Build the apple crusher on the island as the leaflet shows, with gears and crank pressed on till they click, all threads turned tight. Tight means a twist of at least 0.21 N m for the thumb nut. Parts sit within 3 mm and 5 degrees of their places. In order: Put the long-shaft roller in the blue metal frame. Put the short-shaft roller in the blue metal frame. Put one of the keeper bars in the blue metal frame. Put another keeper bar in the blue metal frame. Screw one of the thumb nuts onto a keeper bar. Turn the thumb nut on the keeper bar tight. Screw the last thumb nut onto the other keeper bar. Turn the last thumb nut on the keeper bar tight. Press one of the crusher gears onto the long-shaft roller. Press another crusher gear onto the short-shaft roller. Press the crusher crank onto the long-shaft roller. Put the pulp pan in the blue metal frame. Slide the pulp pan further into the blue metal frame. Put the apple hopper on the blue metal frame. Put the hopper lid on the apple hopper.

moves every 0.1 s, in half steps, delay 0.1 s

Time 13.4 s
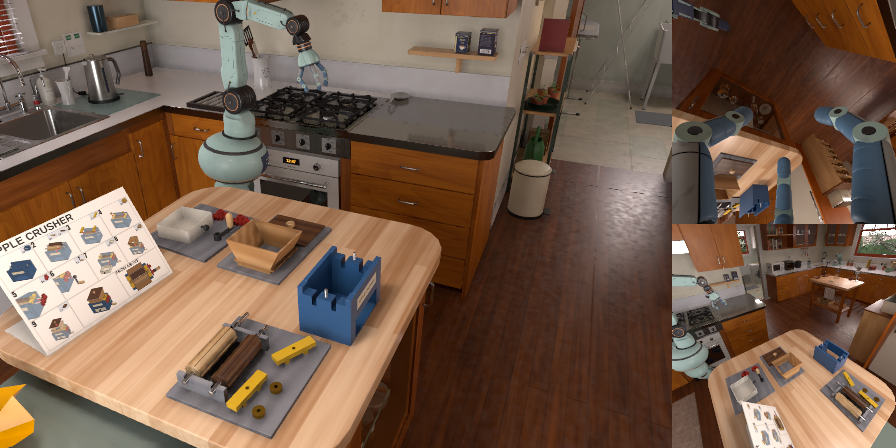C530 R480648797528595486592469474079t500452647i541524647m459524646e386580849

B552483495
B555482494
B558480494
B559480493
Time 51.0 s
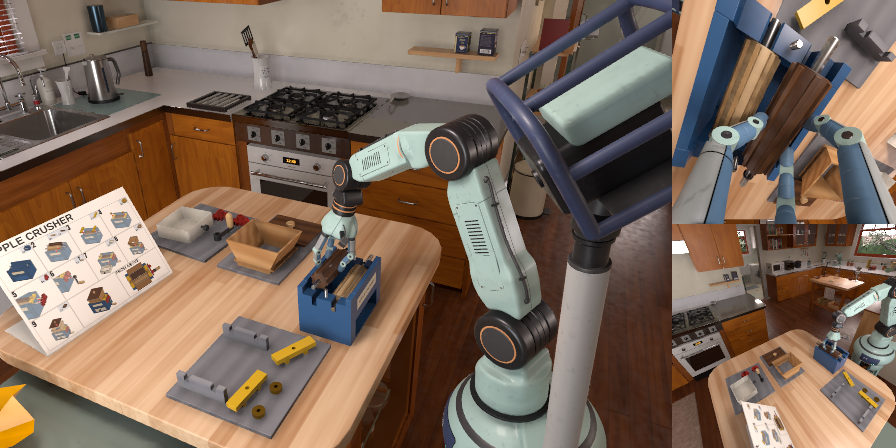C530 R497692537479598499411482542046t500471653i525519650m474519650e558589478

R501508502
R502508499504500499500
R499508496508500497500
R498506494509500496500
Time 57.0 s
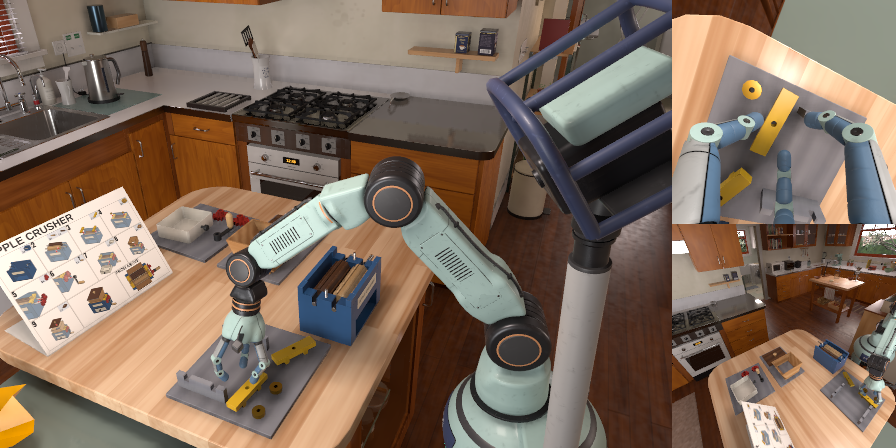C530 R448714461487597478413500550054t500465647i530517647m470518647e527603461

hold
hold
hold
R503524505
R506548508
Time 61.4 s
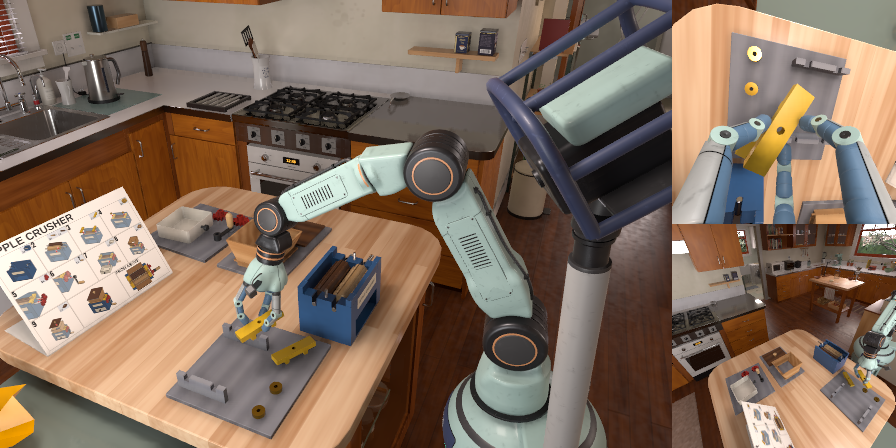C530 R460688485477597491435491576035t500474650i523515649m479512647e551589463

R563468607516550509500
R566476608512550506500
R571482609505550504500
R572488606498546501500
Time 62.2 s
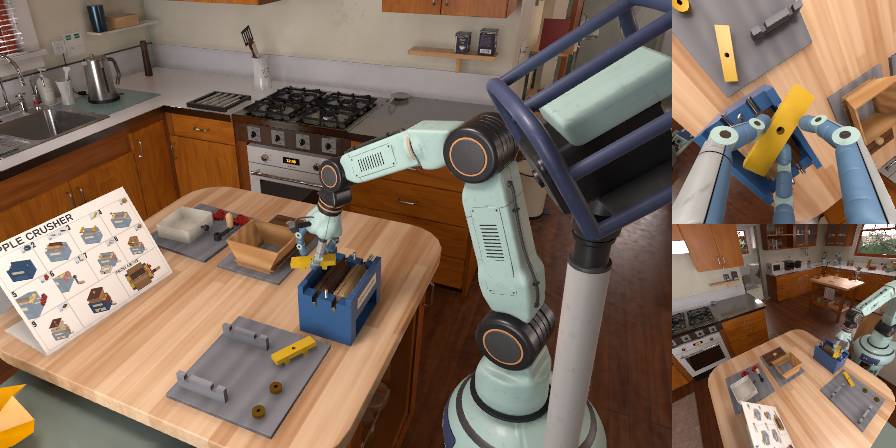C530 R490680531474596511500488599035t500474651i523515649m479512647e564585468

R583514598484544501500
R577516585490540502500
R565520569494534502500
R547522550498526501500
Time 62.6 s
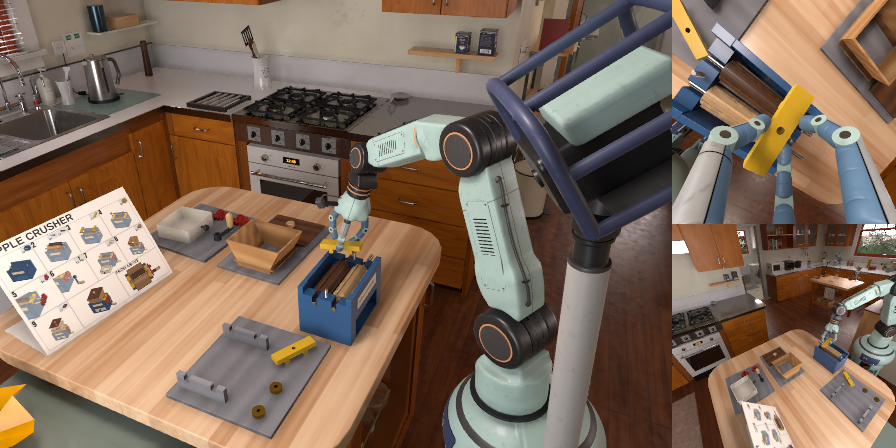C530 R508683550476597508531499595035t500474651i523515649m479512647e564587477

R528520529500516500500
R514512512
R503504505502502499500
R500500500
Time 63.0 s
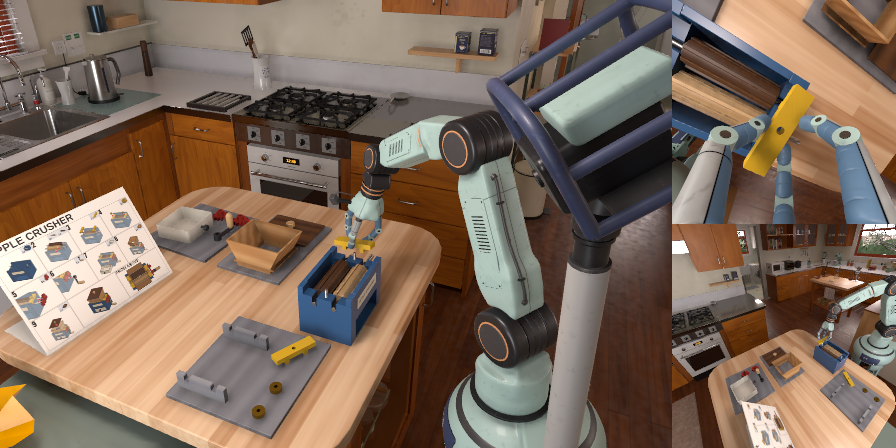C530 R513687556476597510540500592035t500474651i523515649m479512647e564588479

hold
hold
hold
hold
R500510500508494504500
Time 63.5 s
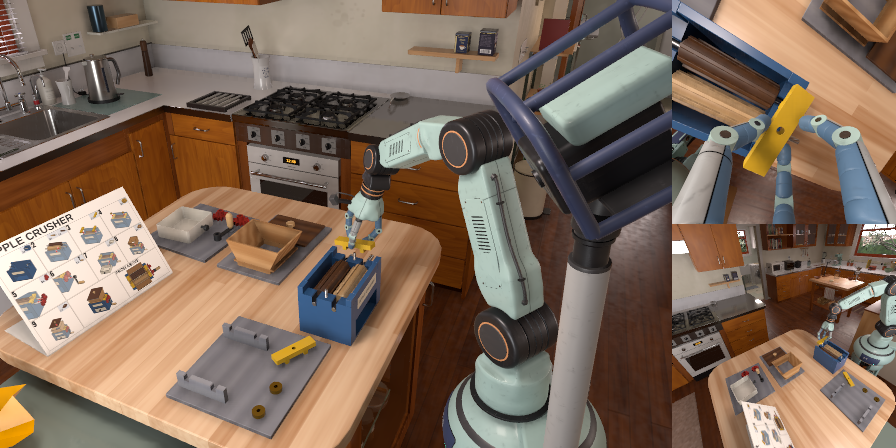C530 R513687556476597511541500591035t500474651i523515649m479512647e564588479

R502520499514488510500
R503524498518486512500
R504520499517488510500
R503512500509492506500
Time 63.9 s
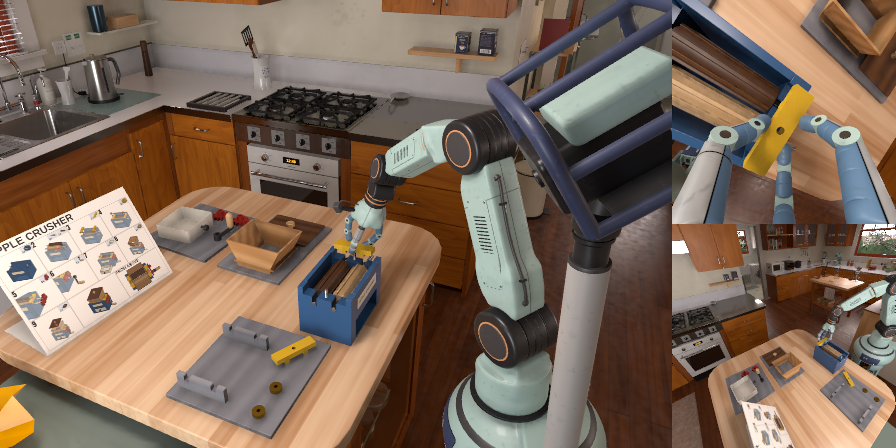C530 R513691556469593518533493594035t500474651i523515649m479512647e566587477

hold
hold
hold
hold
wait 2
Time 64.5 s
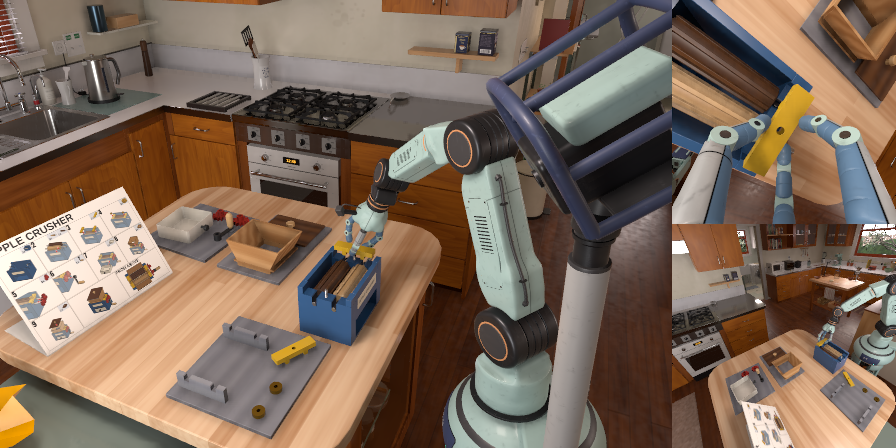C530 R514692556467592520531491595035t500474651i523515649m479512647e566587477

R500502500
R500506500
R500508500
R500510500
R502510499
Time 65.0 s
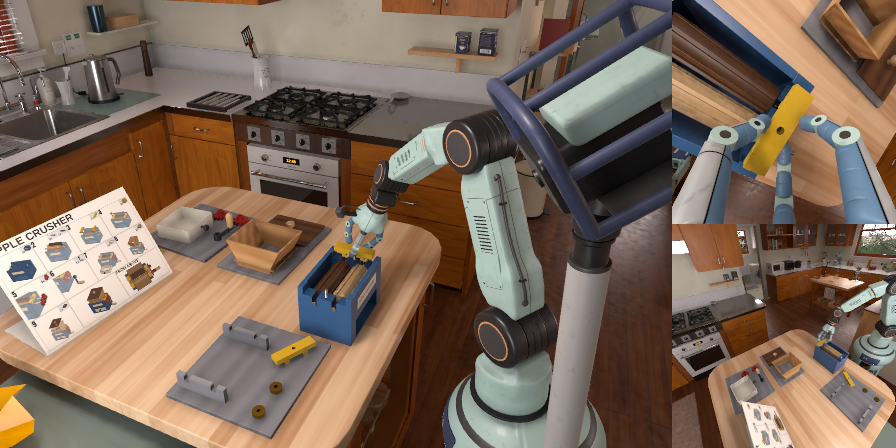C530 R514693556467592520531491595035t500474651i523515649m479512647e566587478

R502510499
R500510500
R500510500
R500510500
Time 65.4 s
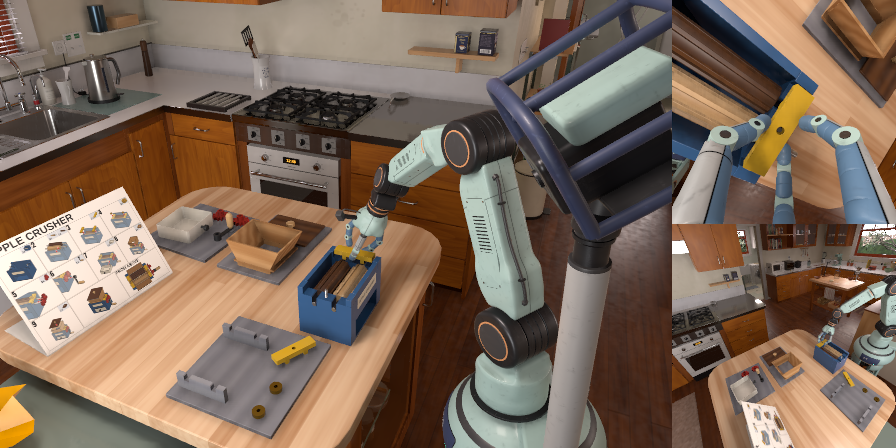C530 R514696556467592520531491595035t500474651i523515649m479512647e565587479

R500510500
R500510500
R500510500
R500508500
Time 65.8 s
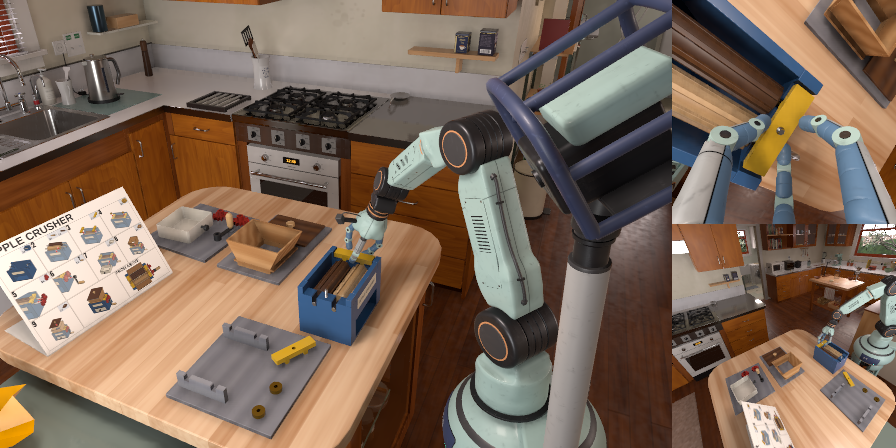C530 R514698556467592520531491595035t500474651i523515649m479512647e565588480

hold
hold
Rt500501500i504502500m497502499
Rt500501500i503502500
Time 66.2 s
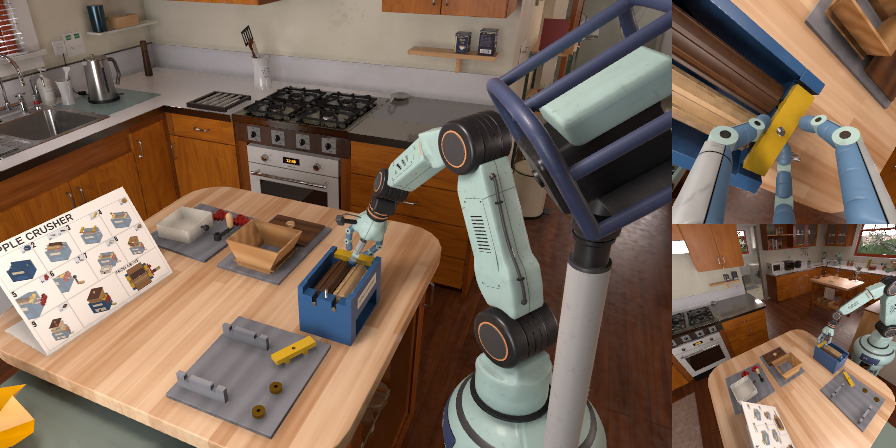C530 R514699556467592520531491595035t500474651i523516649m479512647e564588480

Rt500501500
Ri504502500m497501500
Rt500501500i503501500m495502501
Ri502501500m495502501
Rm495503501
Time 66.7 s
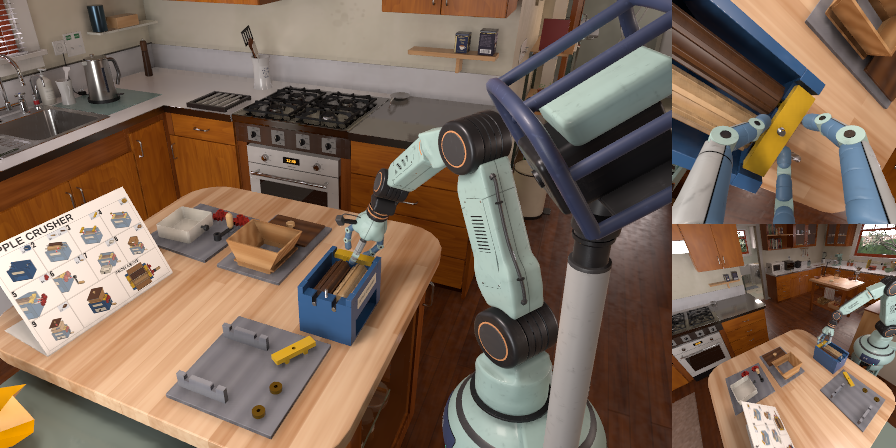C530 R514699556467592520531491595042t500474651i527518649m475515646e564588480

hold
hold
R499498498t500493494i501498497m501500499
R499494498t500485493i506501497m496502499
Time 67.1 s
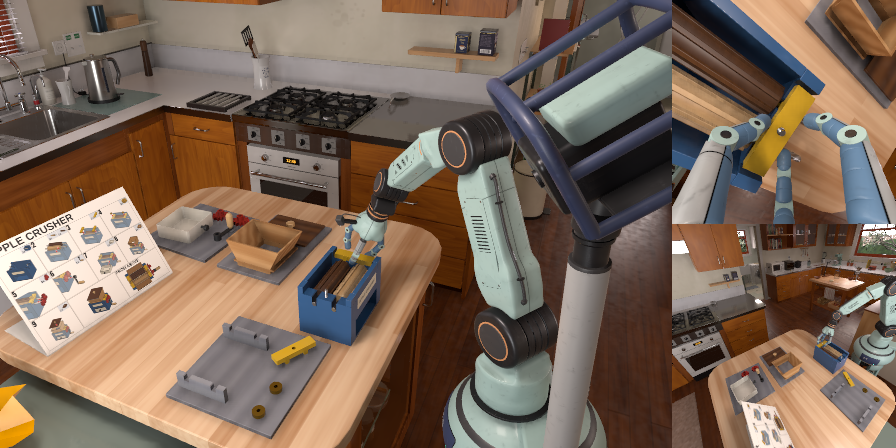C530 R514699556467592520531491595046t500474651i528518649m470517647e564588480

R499492498t500486495
R500490500t500492499
R500490500t500499501
R500492500
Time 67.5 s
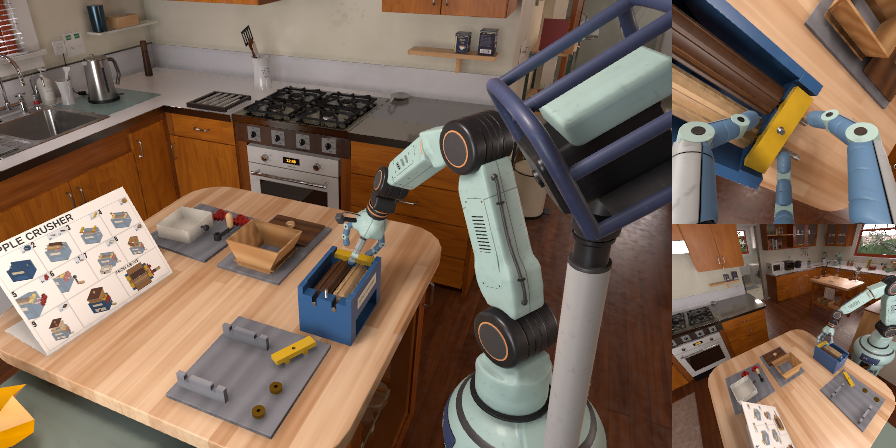C530 R513697556467592520531491595062t500460645i533519646m467519646e565587479

R500492500t500501501
R500490500
R499478498
R495462493499498498500
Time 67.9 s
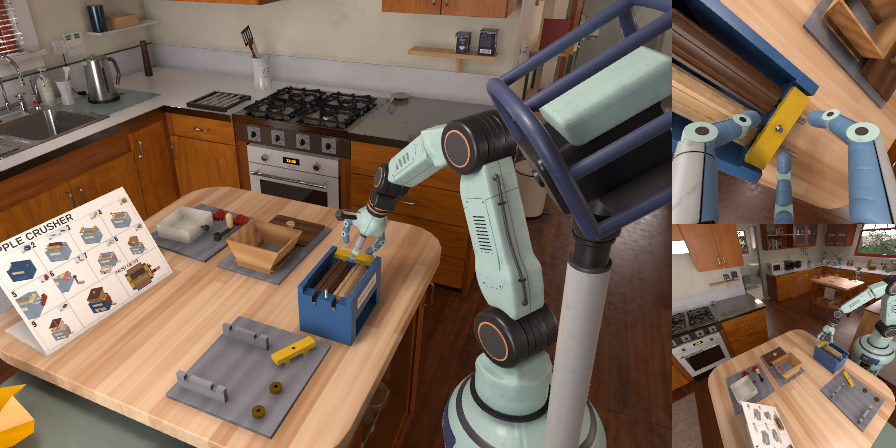C530 R513694555467592520531491595061t500461646i534519646m467519646e566587478

R477446474497488492500
R458438451495476486500
R442436431496468481500
R431440416499462478500
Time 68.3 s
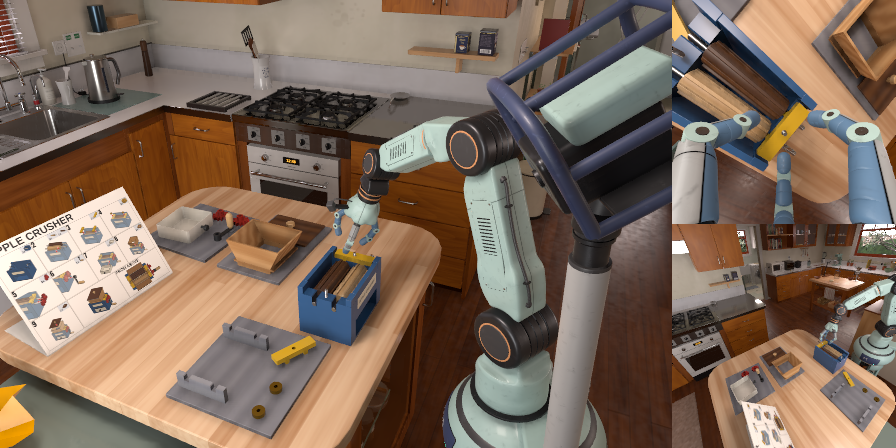C530 R506681546473595513516491598061t500461646i534519646m467519646e566585471

R429448406505458479500
R429458399507456483500
R428470394505456482500
R430486393499456478500
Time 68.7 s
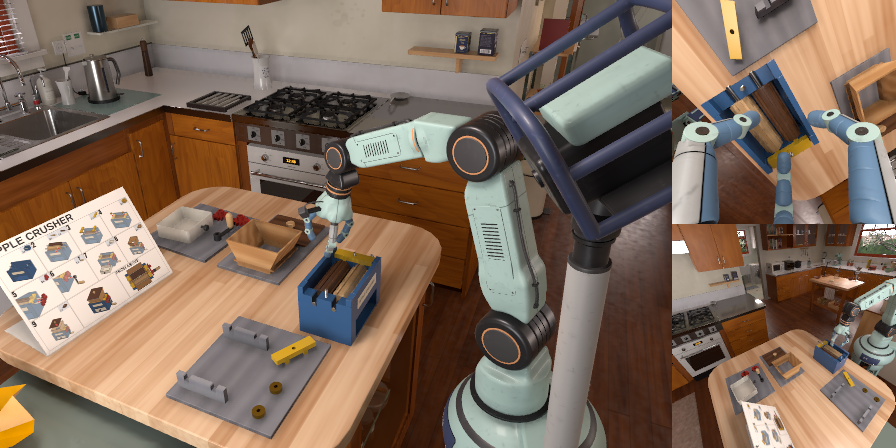C530 R490672525484598511482486597061t500461646i534519646m467519646e564584464

R431512395497456468500
R435536397497458461500
R443564408501466460500
R454588420505472465500
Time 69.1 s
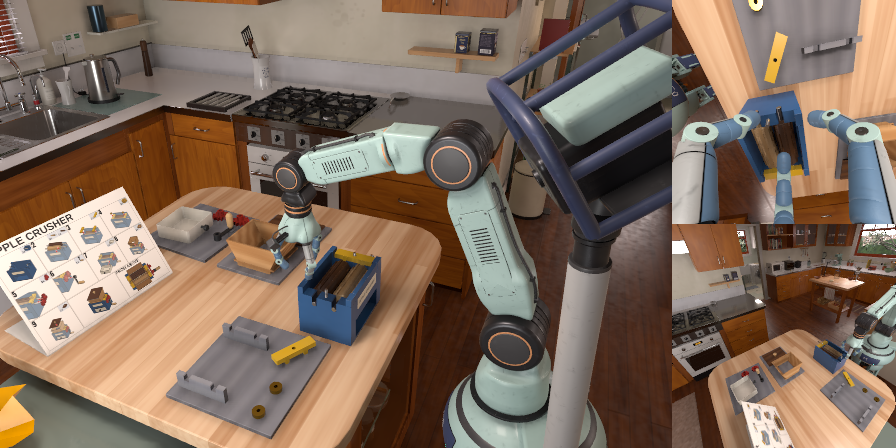C530 R477679503509599509452496587061t500461646i534519646m467519646e549590465

R467608440506480477500
R480616458505486487500
R488610476503492493500
R495594489500496497500
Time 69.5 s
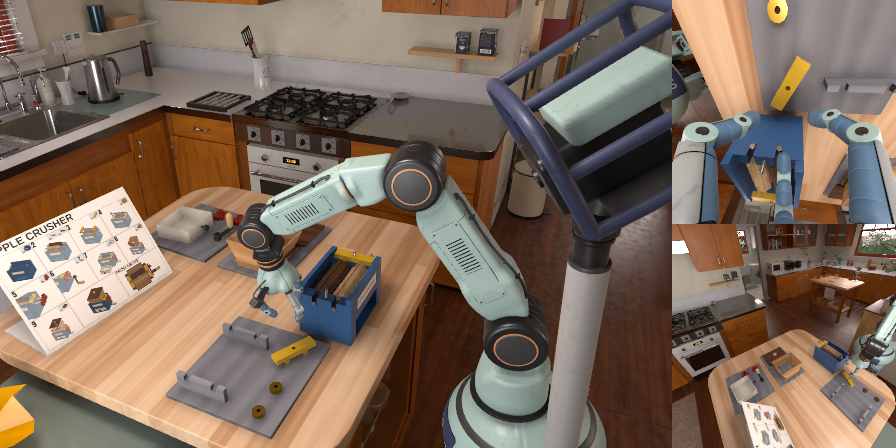C530 R472700493520597515442500581061t500461646i534519646m467519646e536597464

R497570495502496499500
R498544497
R500522497
hold
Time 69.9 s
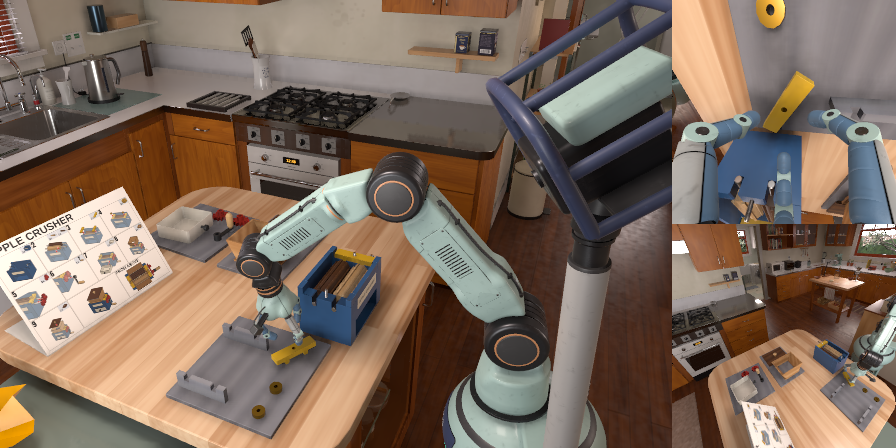C530 R472713492521596516440500580061t500461646i534519646m467519646e529603464

hold
hold
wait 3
R501518504t500501500i498499500m502499500
R500536507t500505499i493496499m506497499
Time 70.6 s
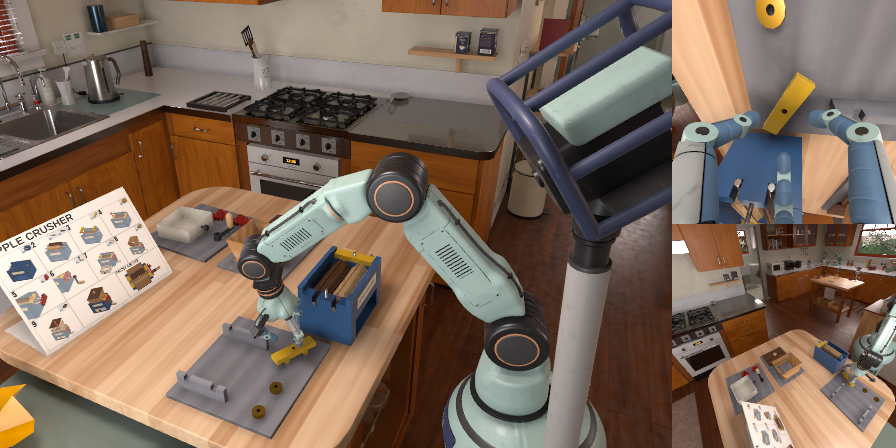C530 R472714492521597516440500580061t500461646i534519646m467519646e528603465

R500544507t500501500i498499500m501499500
R501540504t500505499i495497499m505497499
R501530502t500500501i499500500m501500500
R500520500t500504500i494497499m505497499
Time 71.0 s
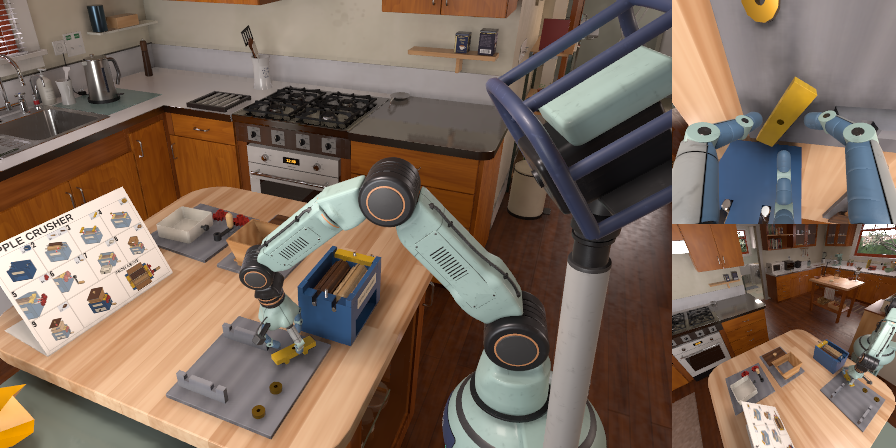C530 R472722493521596516440500580054t500464646i530517646m470517646e525606466

R500516500t500500501i502501501m499501501
R500514500i502501501m498501501
R500508500
Rt500499500
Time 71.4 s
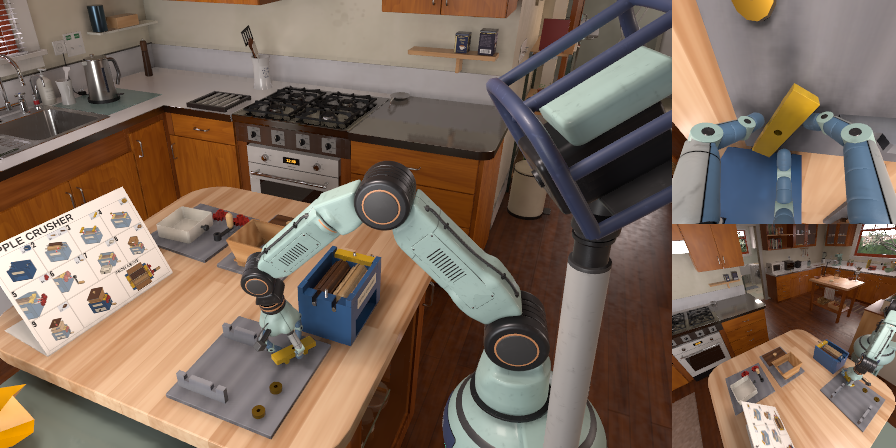C530 R472726493521596516440500580052t500466647i529517647m471517646e523608466

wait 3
Rt500503501i498499501m502499501
hold
Rt500503501i497498501
Rt500503501i496498500m503498500
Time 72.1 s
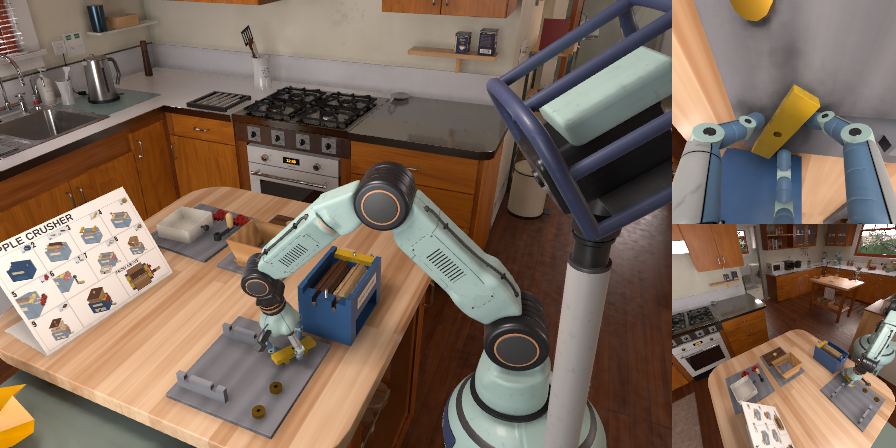C530 R472726493521597516440500580050t500467648i529516648m471517647e523608466

Rt500503501i496498500m504498500
Rt500503501i496497499m504498500
Rt500503501i496497499m504498500
Rt500503501i496497499m504498499
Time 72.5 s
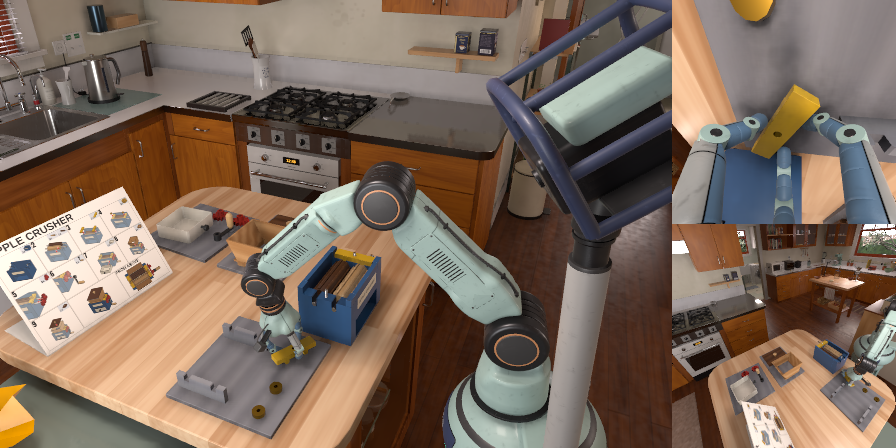C530 R472726493521597516440500580042t500471649i524514647m475515647e523608466

Rt500504500i496498499m504497499
Rt500504500m504497499
Rt500504501i497498500
Rt500504500i497497500m503496499
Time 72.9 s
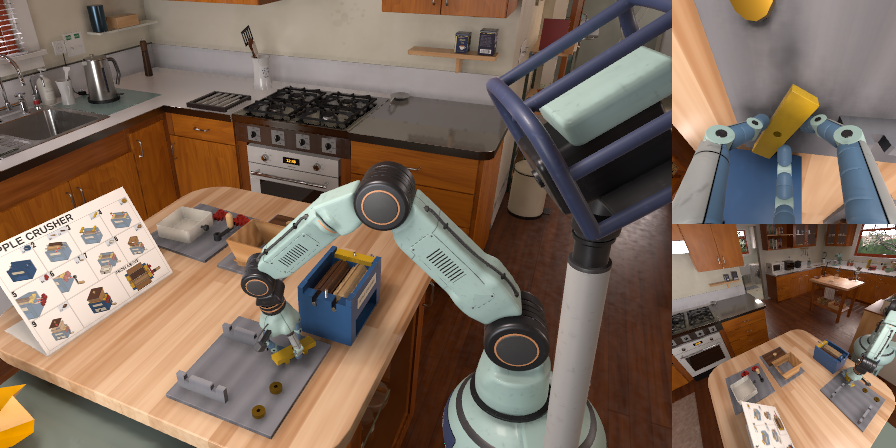C530 R472726493521597516440500580036t500473651i521513647m478514647e523608466

R500498500
R500492500i497495499m502495499
R500482500i496494498m502494499
R500474500
R500466500
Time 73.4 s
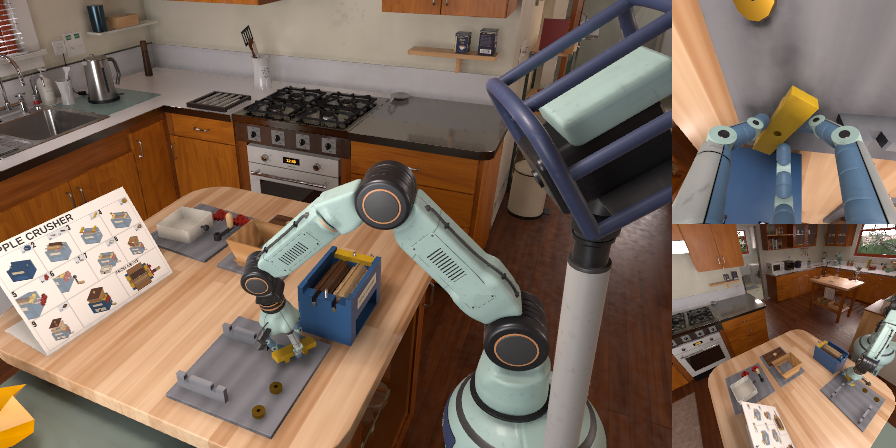C530 R472723493521597516440500580034t500472651i520512647m479511647e525606466

R500446500500498500500
R501422502498496501500
R505396504496490501500
R509376506493482500500
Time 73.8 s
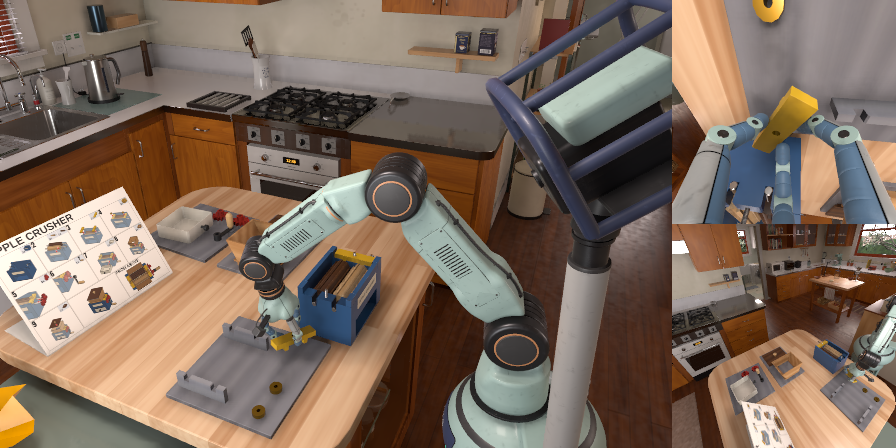C530 R472710494520597515438500579034t500471651i520512647m479510647e532600464

R514368510491468501500
R519374516488452504500
R524394520486438508500
R526420523485428510500
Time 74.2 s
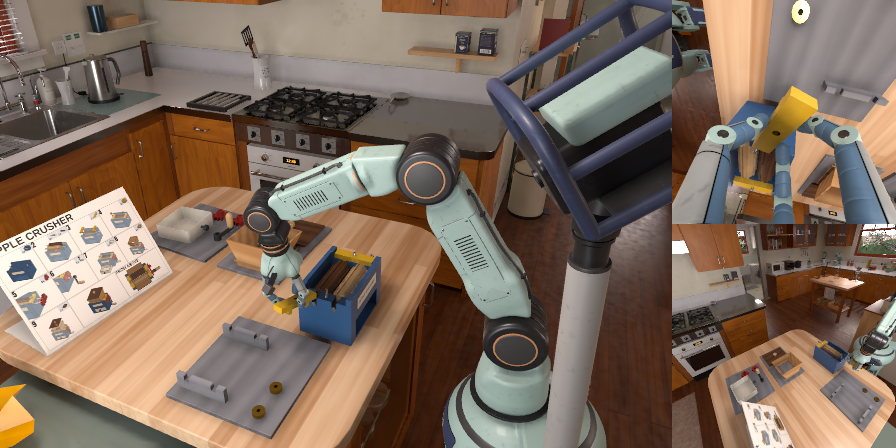C530 R475682496513598512418503558034t500471651i520512647m479510647e547590462

R527448525491424511500
R527468525495422511500
R529484524499422508500
R529496524500422507500
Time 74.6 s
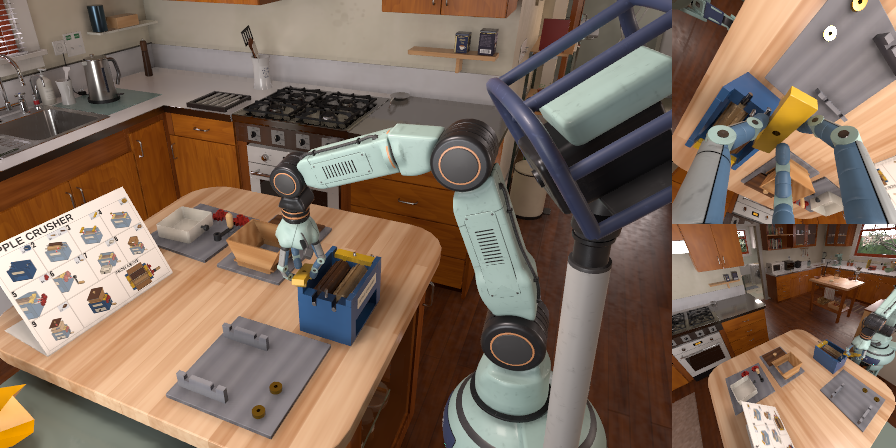C530 R481672501498600509400498505034t500471651i520512647m479510647e560585461

R529508524505422507500
R529518524507422507500
R529526524510422508500
R529532524513422505500
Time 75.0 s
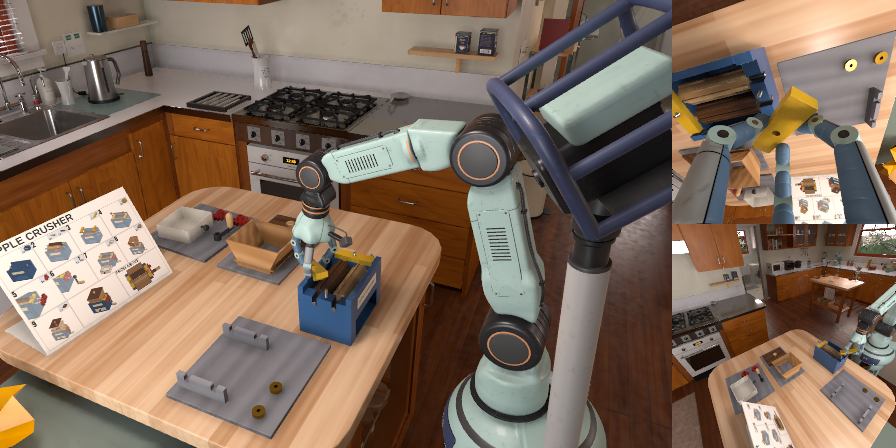C530 R487675506488599508414493449034t500471651i520512647m479510647e566583459

R527538520516428506500
R524544517516436506500
R518542512513454505500
R511536509510470503500
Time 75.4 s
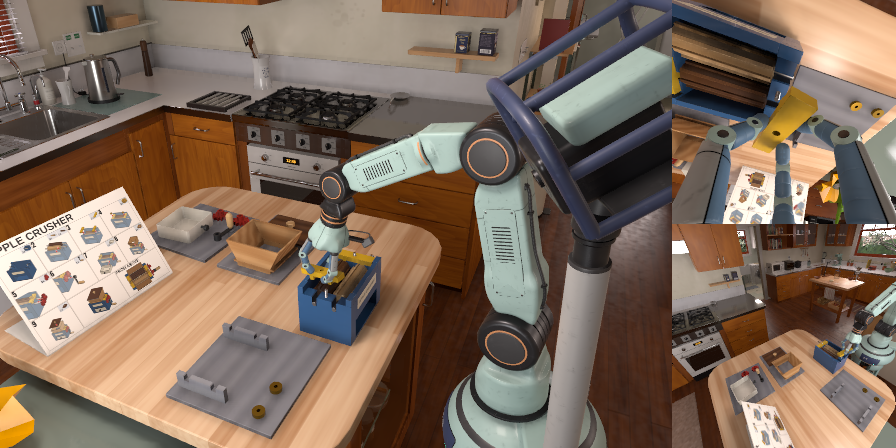C530 R492682510480597510446497416034t500471651i520512647m479510647e569582459

R505520504506484501500
hold
hold
R500498500
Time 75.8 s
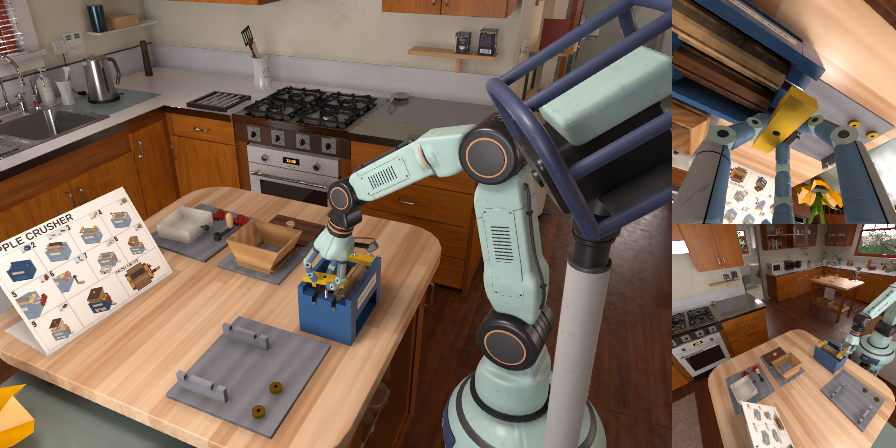C530 R493687511477597511459500409034t500471651i520512647m479510647e569582459

hold
hold
hold
R502512499500500507500
R504524499501500516500
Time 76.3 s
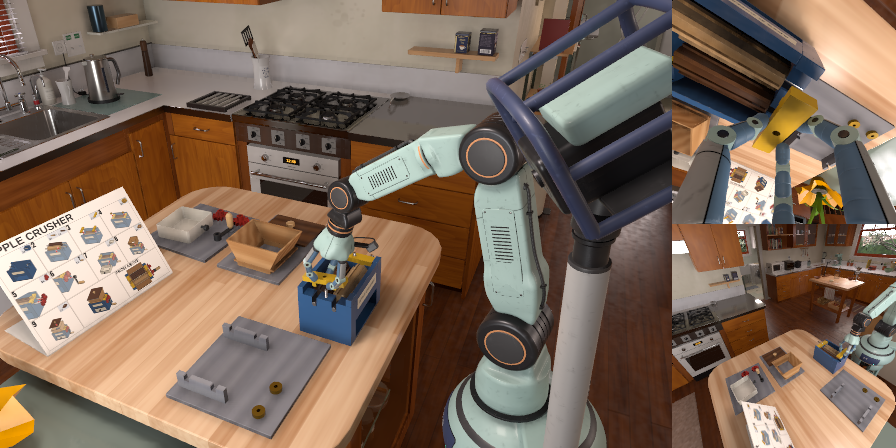C530 R493688511475596511459499409034t500471651i520512647m479510647e569582459

R506524498501500516500
R504518499502500513500
R502510499
hold
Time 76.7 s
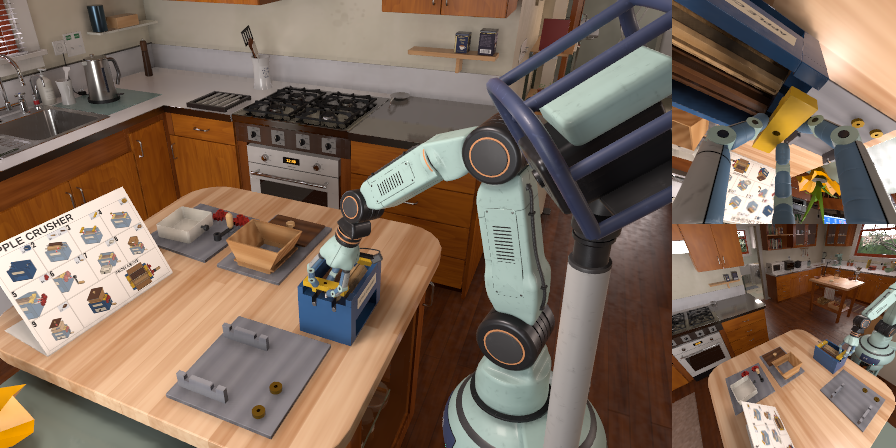C530 R494692511466593512459497409034t500471651i520512647m479510647e570582459

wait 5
R501502502
R503506500498498501500
R502508499
R500510500
